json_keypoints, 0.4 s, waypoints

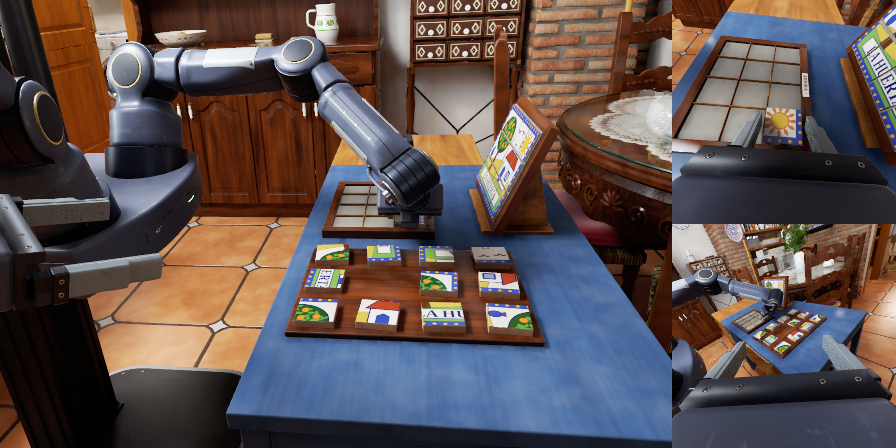R 323 -417 242, 64 74 -23, 73 -67 -14, 110. L 586 115 37, 1 80 -60, 100 0 0, 62. Base. Camera 577 -806 435, -13 90 -41, 99 12 -5
{"right": {"points": [246.5, -505.0, 269.6, 275.6, -373.0, 250.8, 370.2, -460.4, 232.9]}, "left": {"points": [585.3, 19.7, 109.2, 626.9, 115.2, 36.9, 545.1, 115.5, 36.5]}, "base": [0.0, 0.0, 0.000]}

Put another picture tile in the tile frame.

{"right": {"points": [246.6, -505.0, 269.5, 275.7, -373.0, 250.6, 370.3, -460.4, 232.9]}, "left": {"points": [584.7, 19.1, 122.4, 630.7, 114.4, 50.1, 540.8, 115.2, 49.8]}, "base": [0.0, -0.1, 0.000]}
